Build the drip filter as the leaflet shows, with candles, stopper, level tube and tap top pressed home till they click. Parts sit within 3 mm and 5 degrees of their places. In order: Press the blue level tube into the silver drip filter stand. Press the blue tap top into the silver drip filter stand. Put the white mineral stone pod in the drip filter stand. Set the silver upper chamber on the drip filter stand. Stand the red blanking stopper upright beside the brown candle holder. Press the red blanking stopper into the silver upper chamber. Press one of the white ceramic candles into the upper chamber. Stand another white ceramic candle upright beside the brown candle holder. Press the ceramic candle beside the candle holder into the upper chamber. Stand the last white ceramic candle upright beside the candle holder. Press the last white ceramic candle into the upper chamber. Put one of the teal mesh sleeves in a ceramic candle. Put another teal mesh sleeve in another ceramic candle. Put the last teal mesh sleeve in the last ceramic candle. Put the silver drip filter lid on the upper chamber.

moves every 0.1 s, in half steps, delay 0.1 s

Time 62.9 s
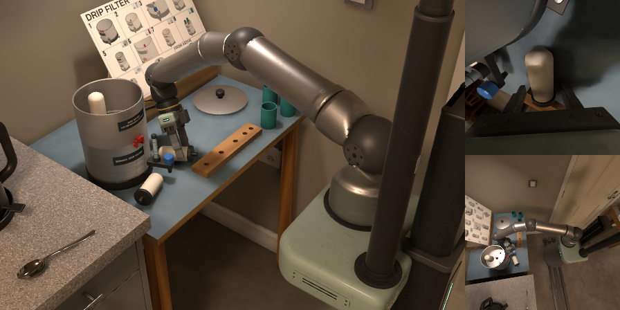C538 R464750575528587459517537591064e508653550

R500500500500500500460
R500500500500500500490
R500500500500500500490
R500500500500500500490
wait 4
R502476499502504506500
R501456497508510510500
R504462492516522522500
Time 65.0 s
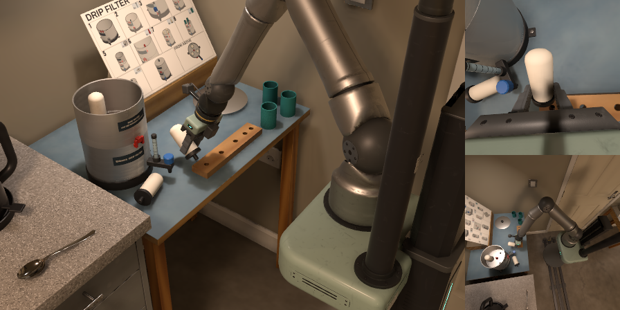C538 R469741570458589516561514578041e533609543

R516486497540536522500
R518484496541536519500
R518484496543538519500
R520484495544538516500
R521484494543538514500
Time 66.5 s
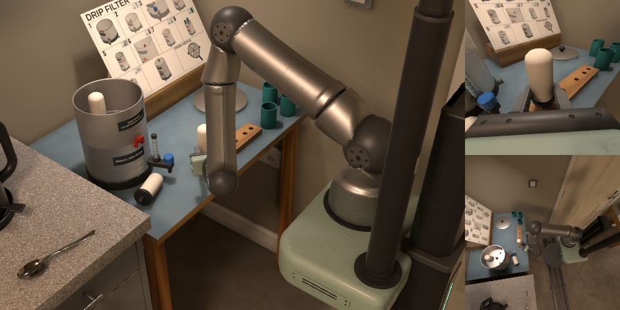C538 R480737566478528594597500523041e500633533

R500512500501500502500
R500524500
R499526498
R499522498
R500520500
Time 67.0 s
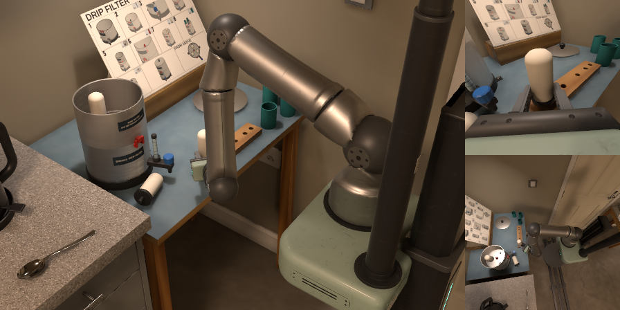C538 R480742566478527594597500523041e498639534

R503518501
R500510500
R500504500
hold
hold
R500502500500500500519
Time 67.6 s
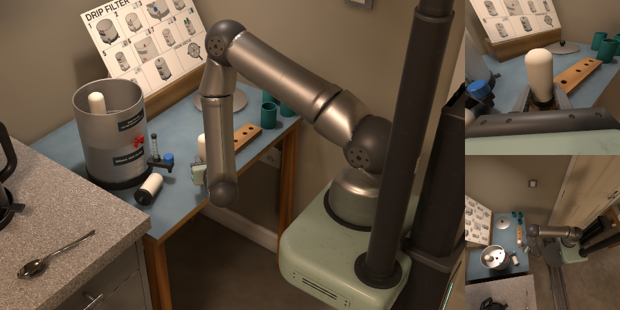C538 R480745566478527594597500523041e497641534

hold
R500500500
hold
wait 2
R500468500
R500432500e525430493
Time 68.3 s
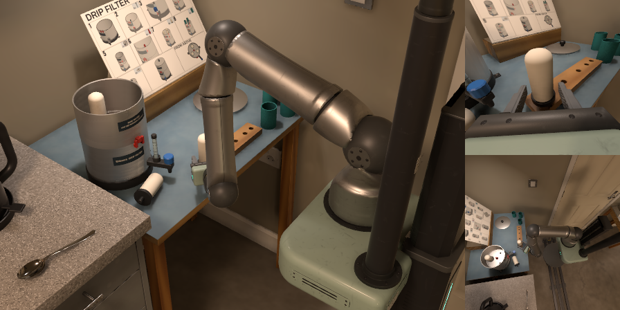C538 R480742566478527594597500523060e498639534

R500402500497498499500e544398486
R498388501495494498504e561376476
R496390501488484491500e585362465
R494404502480470486500e610360459
R494438500474460482500e614384462
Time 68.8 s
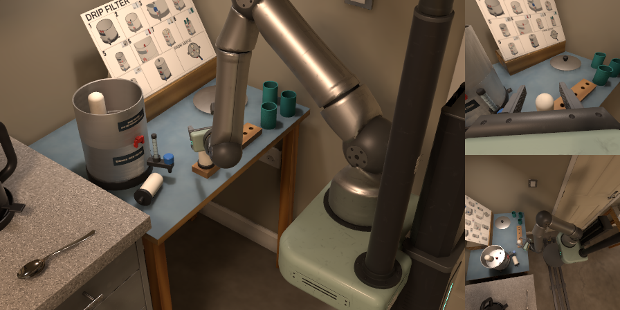C538 R479716566471535589595498532064e512612529

R493472498471454478500e604414469
R491494499469452477500e589440481
R495506498468452475500e576460492
R496512495472452474500
R497512497473452471500
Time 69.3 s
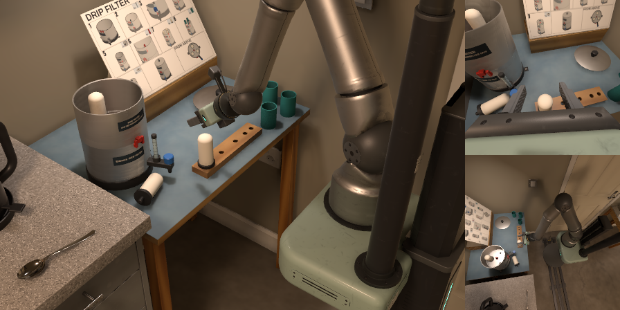C538 R478711565449565556570494571064e539590522

R499512498476452468500
R502512499480452467500
R504512499483452466500
R506508500487452464500
R506508500489454464500
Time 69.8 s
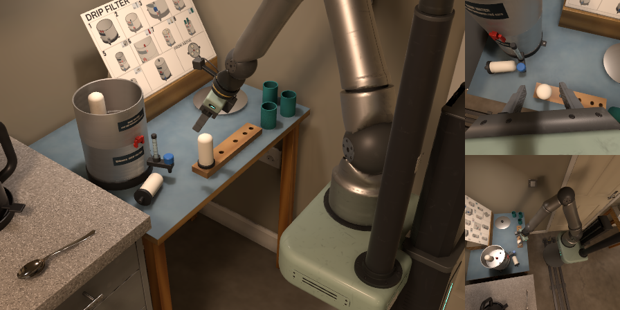C538 R478714565457588519529493596064e550589526

R507508502490454461500
R507508502492452460500
R509510501494456464500
R507524502495468474500
R503536501497482484500
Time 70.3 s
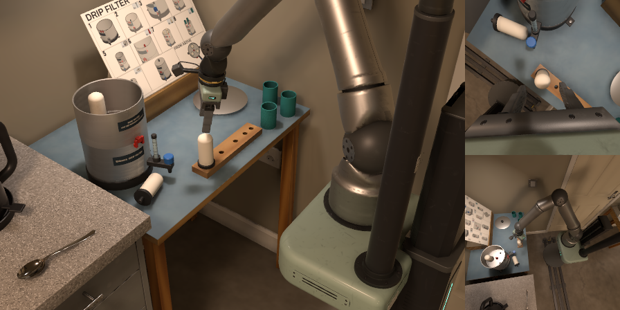C538 R480717565486599499484498599064e546594533

R502526499499492492500
hold
hold
hold
R498522501
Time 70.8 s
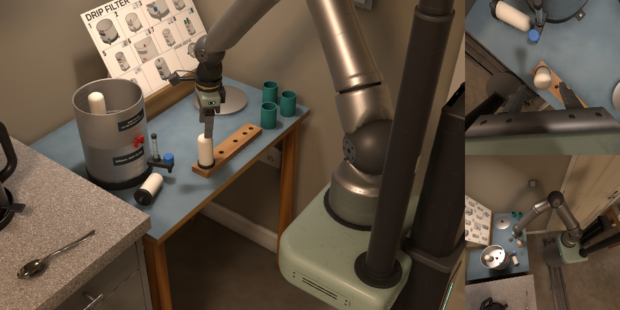C538 R481721565492600498478500598064e542598536

R496542501
R496548501
R497542499
R497534499
R498528501
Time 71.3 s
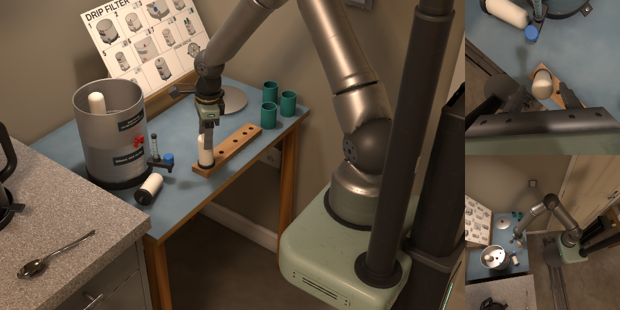C538 R480732565492600498478500598064e538603540

R500514500
hold
R500500500
R500500500500500500460
R500500500500500500460
R500500500500500500460
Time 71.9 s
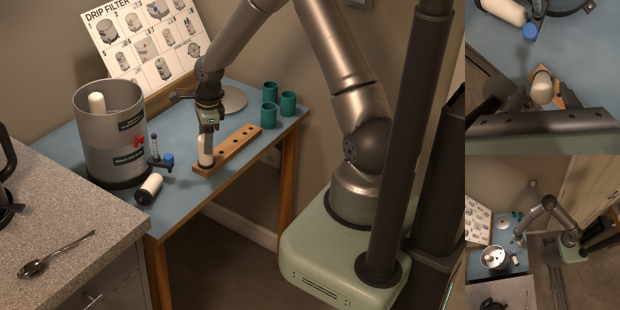C538 R480734565492600498478500598064e536605541

R500500500500500500460
hold
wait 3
R500470500
R500438500
R500410500
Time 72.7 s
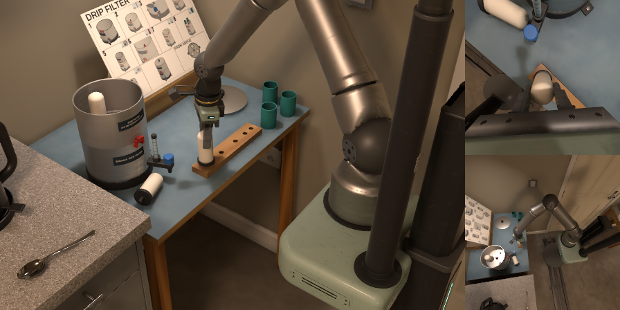C538 R480730565492600498478500598041e537604540

R498394501
R494386500500498500500
R488386502
R473390503500498500500
R460394506500496500500
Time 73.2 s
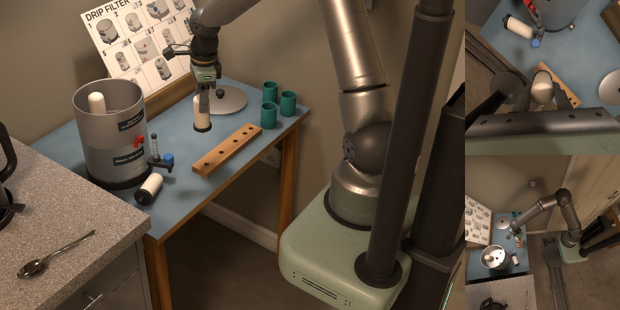C538 R478700565491600498477500597041e546591528

R441404508500494500500
R425414510498492501500
R413428512500490500500
R405440513500490500500
R398448513500490500500
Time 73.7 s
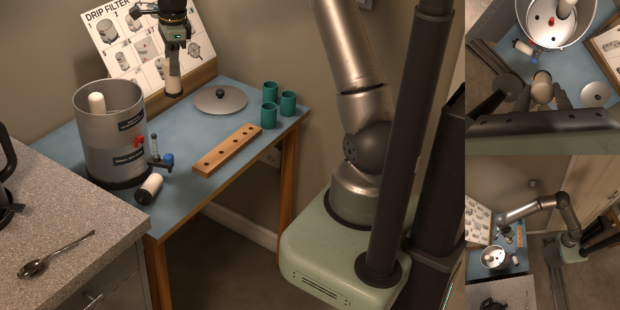C538 R456674568492600497469501595041e537594528

R397454514501490502500
R398470513501490502500
R407488514501492502500
R439516509
R478536504503498501500
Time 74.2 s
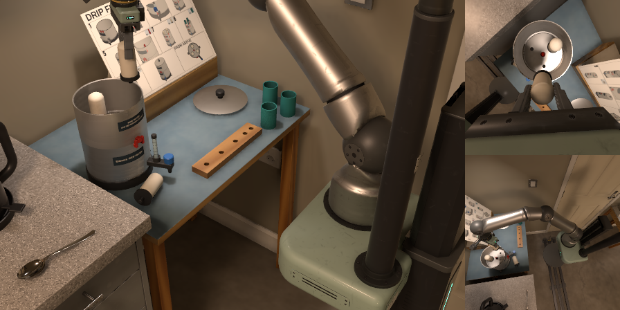C538 R432668571492600496462501592041e519609532

R496524501
R500508500
R500500500
hold
R500504500
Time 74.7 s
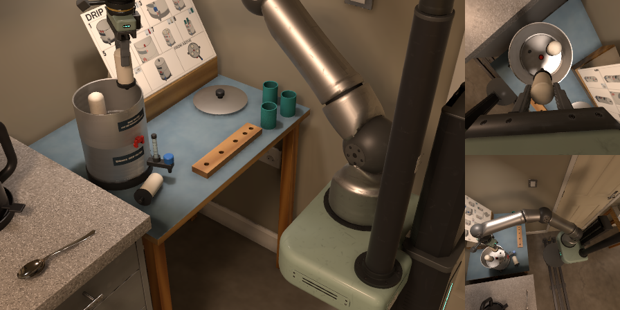C538 R430672571492600497461500592041e516612533

R499528498
R501556497
R500576500498500501500
R500584500e499524522
R500584500
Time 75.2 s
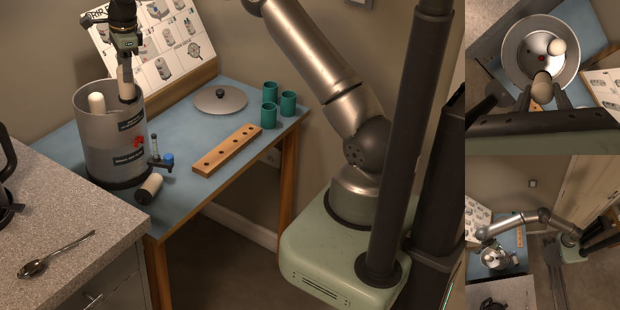C538 R430688571492600496461500592041e516615536

R502578499
R502556499
R501536502
R500526500
R499524498
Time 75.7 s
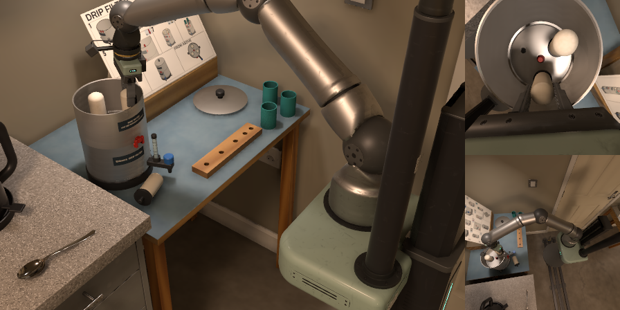C538 R430703571491600496461500592041e515619538

R500524500
R500522500
R500522500
R498530501
R498530501
